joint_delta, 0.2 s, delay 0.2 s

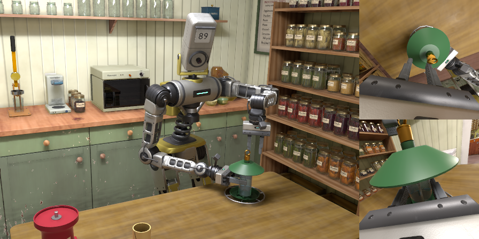R joints -13 4 -19 104 -34 1 -147, 468 -69 80, 94 34 1, 34 -94 0, 53. L joints 89 3 -84 70 -92 95 16, 476 -40 207, 0 0 -100, -78 -62 0, 35. Torso joints 437. Base. Camera 1348 -1230 717, -73 64 -26, 66 75 2

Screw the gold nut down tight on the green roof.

R498495505488498507498494 L507417495370496492368499 B500500500
